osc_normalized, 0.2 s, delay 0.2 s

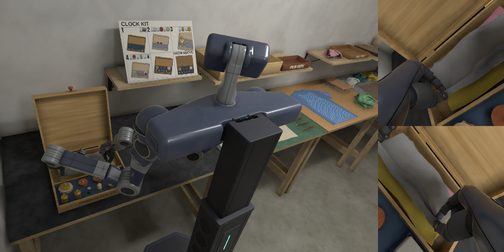R 447 250 45, -4 -1 -100, 94 34 -4, 0, tips 16 38 123, 16 55 124, 7 45 63, -10 43 56, -22 42 51. L 446 458 48, -3 0 -100, -100 7 3, 0, tips 15 -44 125, 16 -58 126, 7 -45 63, -10 -42 56, -22 -42 51. Base. Camera -476 520 996, 64 -50 -59, -52 -84 15

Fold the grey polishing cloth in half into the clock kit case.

[-0.006, 0.000, -0.004, -0.003, 0.006, 0.000, 1.00, 0.000, 0.000, 0.000, 0.000, 0.000, 0.000, 0.000, 0.000, 0.000, 0.000, 0.000, 0.000, 0.000, 0.000, 0.000, -0.005, 0.003, -0.005, 0.000, 0.000, 0.000, 1.00, 0.000, 0.000, 0.000, 0.000, 0.000, 0.000, 0.000, 0.000, 0.000, 0.000, 0.000, 0.000, 0.000, 0.000, 0.000, 0.000, 0.000, 0.000]
